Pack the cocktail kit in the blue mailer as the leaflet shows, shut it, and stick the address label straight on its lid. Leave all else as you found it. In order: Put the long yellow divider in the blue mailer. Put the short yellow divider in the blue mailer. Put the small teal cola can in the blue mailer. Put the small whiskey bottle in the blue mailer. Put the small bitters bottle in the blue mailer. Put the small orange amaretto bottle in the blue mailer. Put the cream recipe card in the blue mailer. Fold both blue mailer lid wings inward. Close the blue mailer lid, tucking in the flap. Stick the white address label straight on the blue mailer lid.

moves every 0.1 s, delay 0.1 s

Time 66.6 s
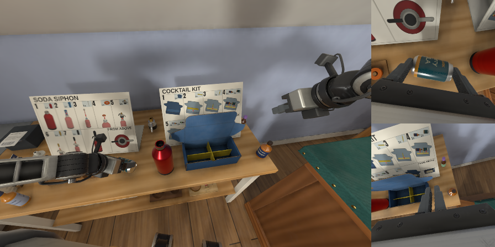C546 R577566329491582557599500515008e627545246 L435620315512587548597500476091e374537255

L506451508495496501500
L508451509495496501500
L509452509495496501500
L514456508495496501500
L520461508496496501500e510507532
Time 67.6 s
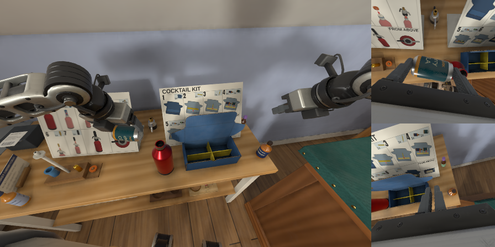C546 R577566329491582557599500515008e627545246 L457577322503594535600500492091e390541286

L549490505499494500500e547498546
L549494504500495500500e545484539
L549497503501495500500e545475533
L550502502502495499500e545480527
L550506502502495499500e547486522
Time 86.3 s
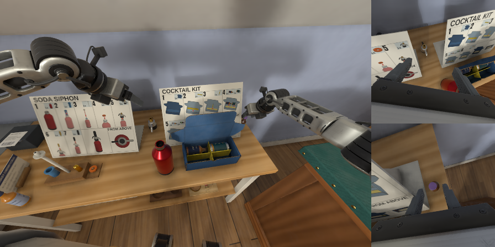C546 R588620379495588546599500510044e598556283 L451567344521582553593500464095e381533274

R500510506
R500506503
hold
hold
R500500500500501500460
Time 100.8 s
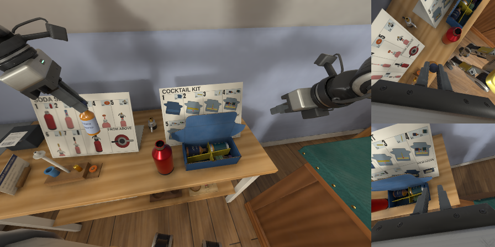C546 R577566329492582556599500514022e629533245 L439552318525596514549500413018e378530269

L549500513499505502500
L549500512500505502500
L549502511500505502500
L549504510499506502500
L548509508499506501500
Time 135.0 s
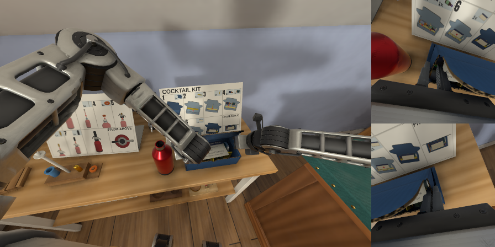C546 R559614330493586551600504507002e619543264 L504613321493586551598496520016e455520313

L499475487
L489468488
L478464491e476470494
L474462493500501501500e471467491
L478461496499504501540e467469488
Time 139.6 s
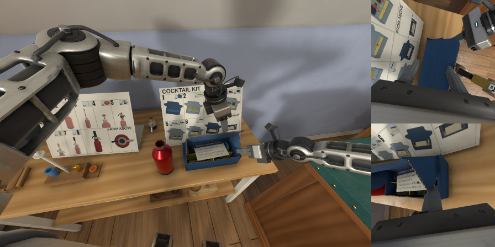C546 R560621325451575544587537534000e625538256 L538587335534594505515500401063e451520313

R499506504
R500507504
L501502498
L501504495
L502506490
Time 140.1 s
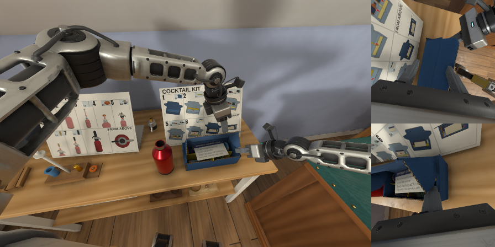C546 R560622326451575544587537534000e624538257 L538588334534594505515500401063e451520313

L502509488499500500500
L502511487498500500500
L502514487497501500500
L502517489497501500500
L502519492497500500500
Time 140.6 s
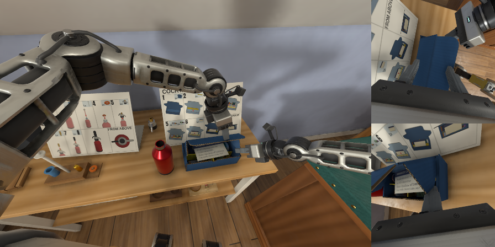C546 R560622326451575544587537534000e624538257 L539594328534594503515498401063e452523314

L501519495497500500500
L501520498497501500500
L500520502497500500500
L499520505497500500500
L499519508498500500500
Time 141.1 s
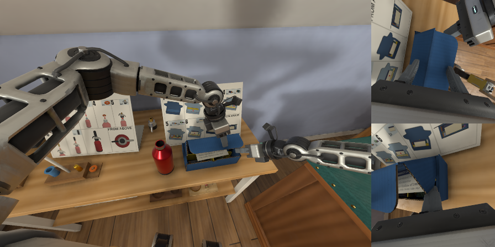C546 R560622326451575544587537534000e624538257 L539602327535594497514492401064e453530314

L498518510498500500484
L499515509500500500500
L499513507503499501500
L499511503503500501500
hold
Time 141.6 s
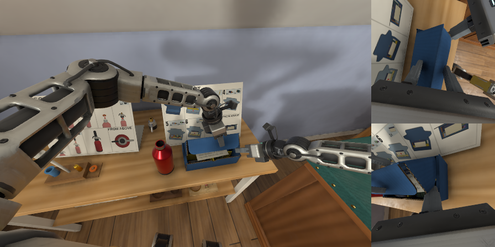C546 R560622326451575544587537534000e624538257 L539608330535594498514492401049e453533314

hold
hold
hold
hold
R505500499
R511494497
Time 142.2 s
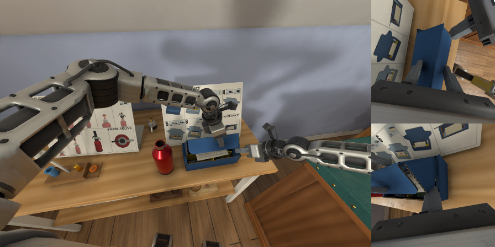C546 R560621326451575544586537534000e624538257 L539608330535594498514493401049e453533314

R518488495
R518483494
R516484495 L500506499504500501500
R515486495 L500509497509499502500e507490500
R516488495 L500511495513499503500e511483499
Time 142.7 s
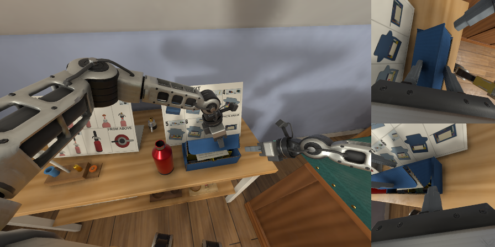C546 R570613322451575544587537533000e629535246 L539610329534594507515502401049e454531313

R516488495 L501512494516500503500e516484498
R515489495 L500513494517500503500e519488497
R515488495 L500513495517500503500e520494496
R515487496e503496484 L500514495517500504500e519501496
R515483496500501498500 L500514496517500504500e519507496
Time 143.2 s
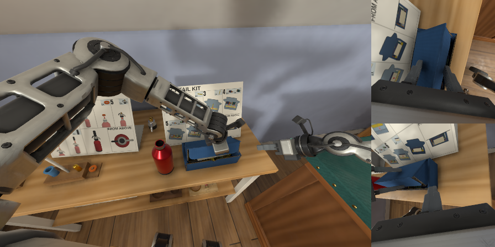C546 R578606320451575544587537533000e631533237 L539614326529589535514532406050e463525312

R513470501501506493500e501494491 L500514496513500503500e517509496
R512457504501510488500e502492483 L500514495509501502500
R513450507502513486500 L500513495503501501500
R514449507503513486500
R513450507503512486500
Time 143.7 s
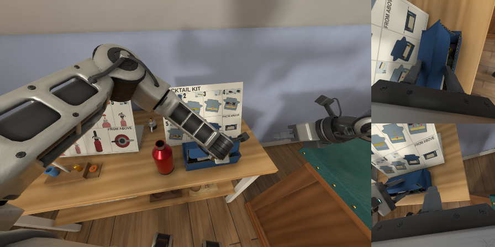C546 R585583321477581553597516518000e631529229 L539616326527582551513550414051e469527311

R512453506502512487500
R509464505502509490500
R505478504501505494500
R503490503500503497500
hold
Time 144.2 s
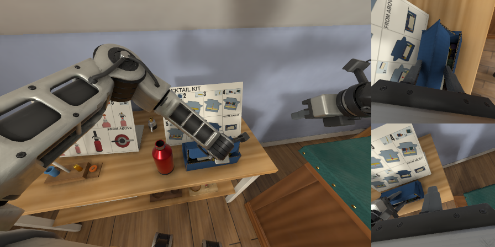C546 R589566323498582558600500503000e631526232 L539616326527582551513550414051e469527310

hold
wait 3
R500502501
hold
hold
R501501501
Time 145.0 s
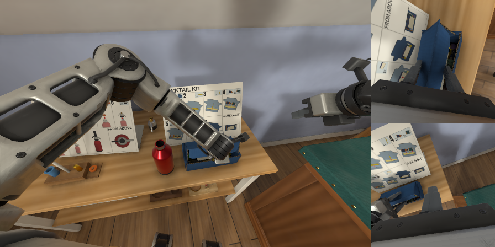C546 R589566323498582558600500503000e631526233 L539616326527582551513550414051e469527310

hold
R500501501500499500500
R497505500501498500500 L500509495491500499500
R492512498502496501500 L500506496486500499500
R484522495504493501500 L499502498482501498500
R478529493507490502500 L499498501480500497500
R473534492508488502500 L498495503480500497500
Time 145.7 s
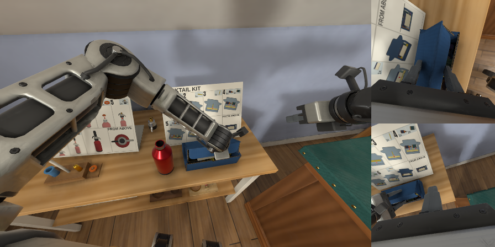C546 R584573322492579561599501512000e631528230 L539615326529589536513534407050e463525312

R472535490508487502500 L498493506481500497500
R471535490508486503500 L498492509481499496500
R472534490508487503500 L498492509482499496500
R478527493506490502500 L498495507487500497500
R486519496504494501500 L499498504493500498500
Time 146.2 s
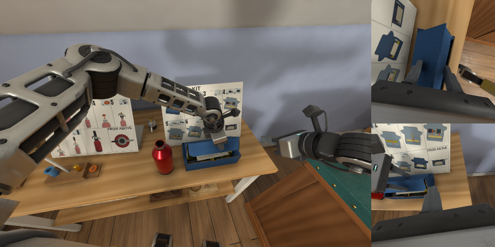C546 R568592316473568568594502535000e631532231 L538610329534594505514500401049e455529313

R491515497503496500500 L499499503496500499500
R491514497503496500500 L499499504496500500500
R490514498502495501500 L499499504496500500500
R492513499502496501500e498513502
R495513502e499519497 Le500498501
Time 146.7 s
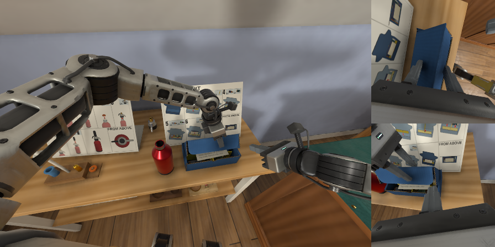C546 R563600315466564569590500544000e631537234 L538609330536593496514491401049e454532313

R497513502e498520497
R497513503500500500500e498518498
R497513503500499500500e497518498
R497513503e496518498
R497513503e496518498
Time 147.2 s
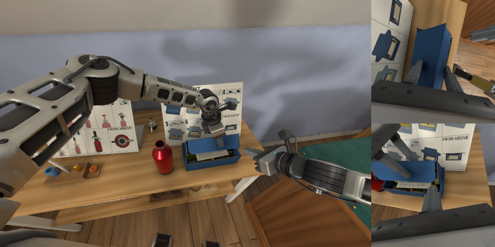C546 R561607317465563569589500545000e629547233 L538609330536593496514491401049e454531313

R497514504501500500500e495519499
R497515505e495518500
R498510503e496511500
R499504501
hold
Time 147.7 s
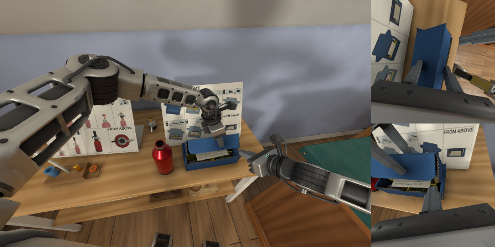C546 R559614318465562570589500545000e627555232 L538609330536593496514491401049e454531313

hold
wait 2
R500499500
hold
R500499500
hold
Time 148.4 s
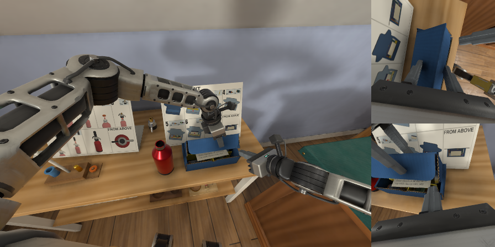C546 R559613318465562570589500545000e627554232 L538609330536593496514491401049e454531313

hold
hold
R499503503499501500500
R497507506499503500500e495514502
R493512510498506499500e488528504
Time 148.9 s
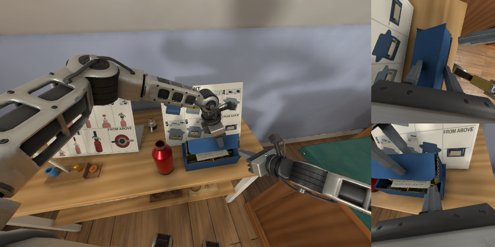C546 R559614320466563570590500544000e626557233 L538609330536593496514491401049e454531313

R491516513497507499500e483536504
R492516514498506499500e483532504
R494514512499504499500e485523505
R495511512e489516506
R496510511
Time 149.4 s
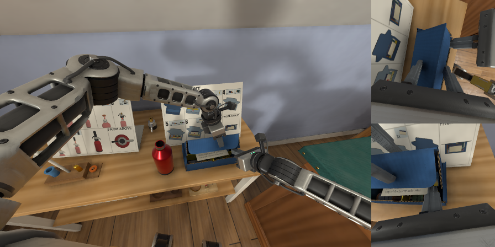C546 R555622326473566570594500535000e618572236 L538609330536593496514491401049e454531313

R497509509
R498508506
R498506504
R500504501
R500502500
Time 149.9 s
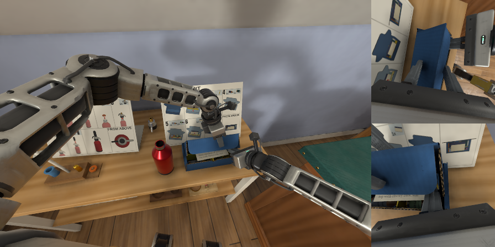C546 R554626329473565571593500536000e615574238 L538609330536593496514491401049e454531313

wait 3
R501502500
hold
R502502500
R503502501
R503502501
R503502501
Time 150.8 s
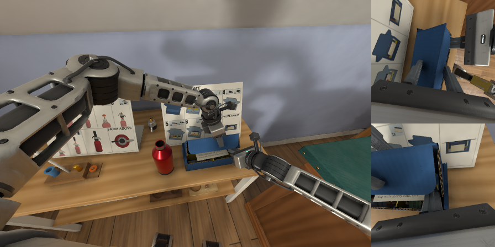C546 R554626330473565571593500535000e615574238 L538609330536593496514491401049e454531313

R503502500
R502502500
hold
hold
R501501500
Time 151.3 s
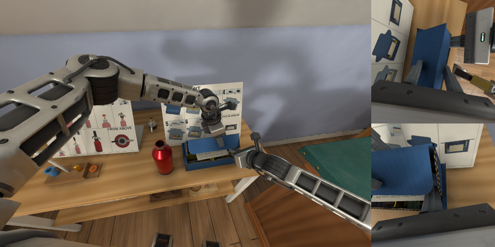C546 R555626330473565571593500536000e616574238 L538609330536593496514491401049e454531313

R501499499
R502495496
R502491493
R503487488
R504484484
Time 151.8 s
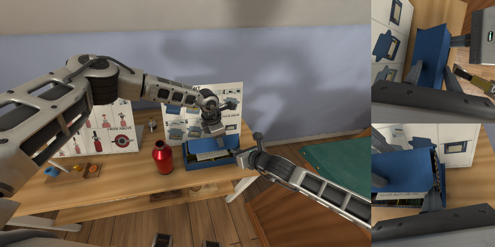C546 R556622327473566571594500535000e618571236 L538609330536593496514491401049e454531313

R506481481
R507481480
R506485484
R504490490
R501496495
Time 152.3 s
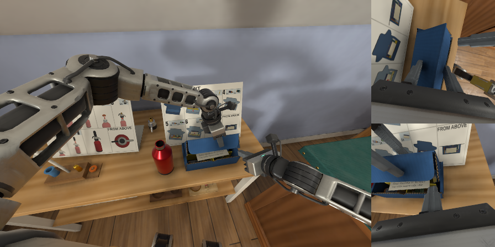C546 R559613317474566571594500535000e624562229 L538609330536593496514491401049e454531313

hold
R500500501
hold
R499500500
R494501498502499501500e495511491
R486501495504497502500e487525480
R478501491506495504500e475539468
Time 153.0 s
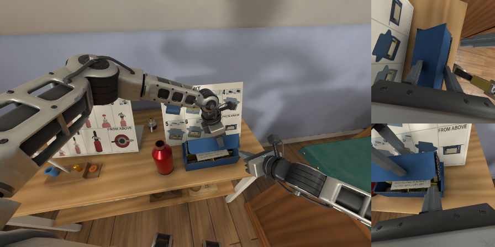C546 R557613316472564571593500537000e621567225 L538609330536593496514491401049e454531313

R473501488507494504500e466543461
R468502485509494504500e460539460
R462501483512493506500e458532461
R458502483512492506500e459525467
R457503488511492505500e463520478 L500501501500500500500
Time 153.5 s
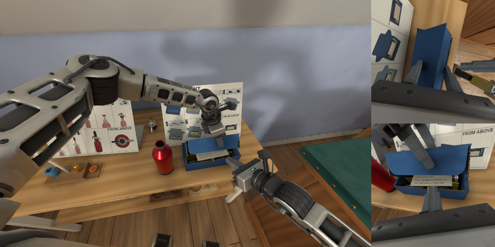C546 R539614309457548577588501548000e600587205 L538609330536593496514491401049e454531313

R458505496508494504500e464520491
R460508506504497503500e461523502
R466508513e463521508
R477506512500499500500e472514508
R487504507
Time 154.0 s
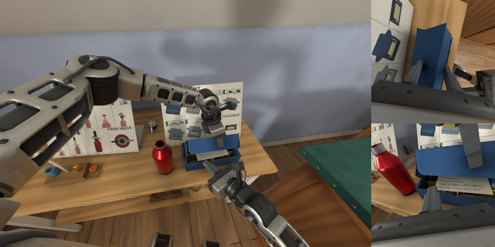C546 R517617311449538578584500555000e580597205 L538609330536593496514491401049e454531313

hold
hold
R500500500
hold
R499501502
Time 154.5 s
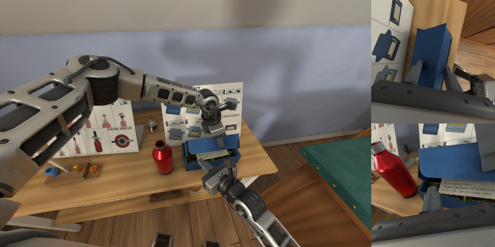C546 R516618311449538577584500555000e579598206 L538609330536593496514491401049e454531313

R497502505
R494504509e487506505
R490508515e479508508
R488509519e477508513
R488509519e478507513
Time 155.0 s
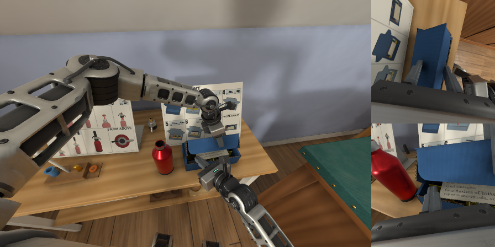C546 R512621318449538577584500555000e571601210 L538609330536593496514491401049e454531313

R490508517e478506512
R491507515e480505509
R492507512e483503507
R495507508e488502504
R498505505e493501502
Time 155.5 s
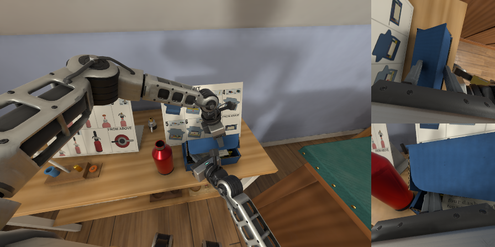C546 R507625325449538577584500555000e561603215 L538609330536593496514491401049e454531313

R499504502
hold
R500503499
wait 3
R502504500
R503504499
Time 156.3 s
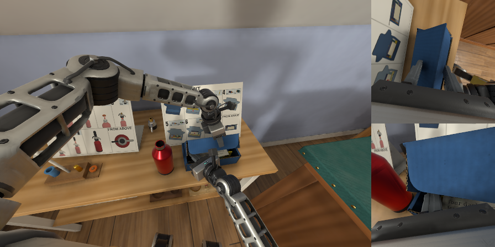C546 R507625326449537578584500555000e561603216 L538609330536593496514491401049e454531313

R503504499e498500497
R503504499e496500496
R503504499e497500497
R503504499
hold
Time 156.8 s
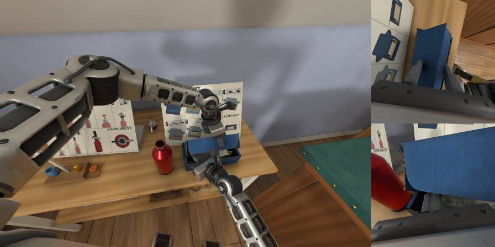C546 R509625326449537578584500555000e560603215 L538609330536593496514491401049e454531314

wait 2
R500503499
R501501498
R502498495
R504494492
R508491487
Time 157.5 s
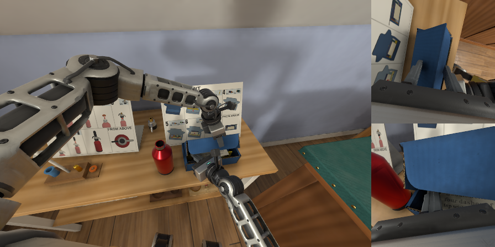C546 R510624323449538577584500555000e561603212 L538609330536593496514491401049e454531313

R511490482
R513489477
R513488476
R510491482
R506494489
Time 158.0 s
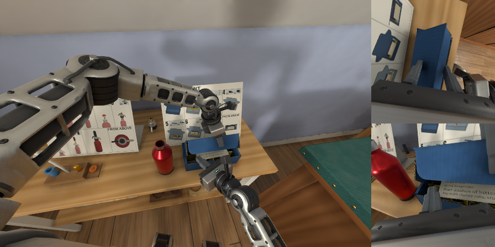C546 R516618313449538577584500555000e566599201 L538609330536593496514491401049e454531313

R503497495
hold
R500501500
hold
hold
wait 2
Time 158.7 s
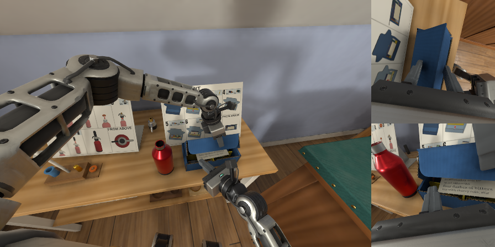C546 R517617311449538577584500555000e567599199 L538609330536593496514491401049e454531313

R501501500
hold
hold
hold
R505499500
R513496499
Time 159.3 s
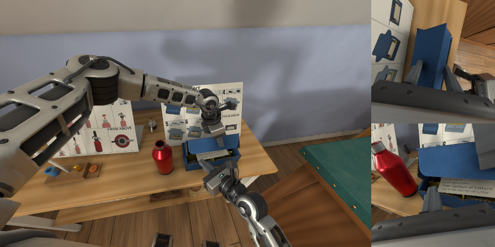C546 R518617311449538577584500555000e568598199 L538609330536593496514491401049e454531313

R524493498
R533489498
R536484500497499500500
R536479503493498500500
R536474507491498499500
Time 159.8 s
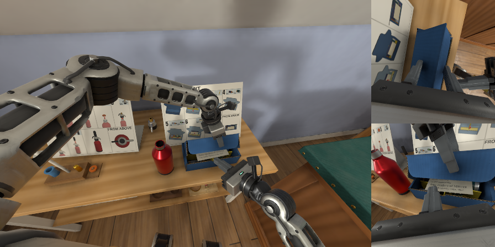C546 R535610310448542575583503556000e585594201 L538609330536593496514491401049e454531313

R536472508489499498500
R536470509488501496500e533490530
R536470510488503495500
R537470511488505495500
R537470510488508495500
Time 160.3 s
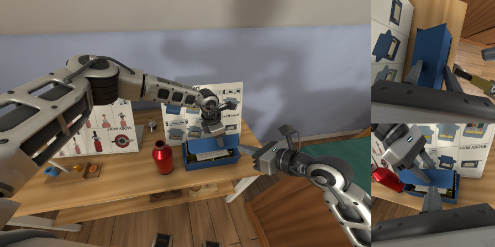C546 R555593315454561565585510552000e602588216 L538609330536593496514491401049e454531313

R538470510489510494500
R538471511489512493500 L500501500
R539470511490515493500 L500503499504499501500
R539470510492517493500 L500505497508499501500
R538470510493518493500 L501507495512500502500
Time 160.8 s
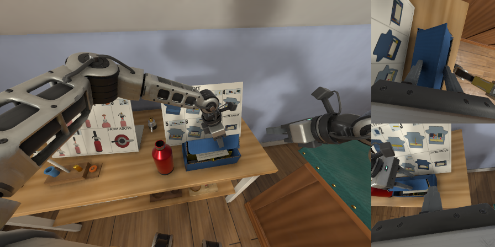C546 R577576320478577560596507526000e614576235 L538610329535594502515496401049e455529313

R536472510494518494500 L501508494513500503500
R527479507496515496500 L501508495512500502500
R517487504498510497500 L501506496510501501500
R508494503e504491504 L500504497505501501500
Re503494500 L500502499
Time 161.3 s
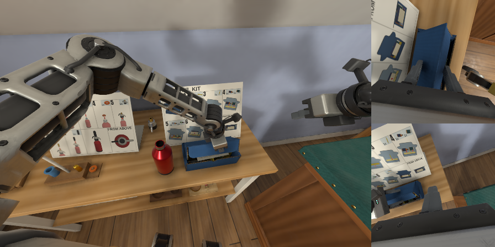C546 R590566323498582557600501503000e619567244 L539613327533592520514516402049e460523312

R500501500500500500500
hold
hold
L500502499501500500500
L500502499502500500500
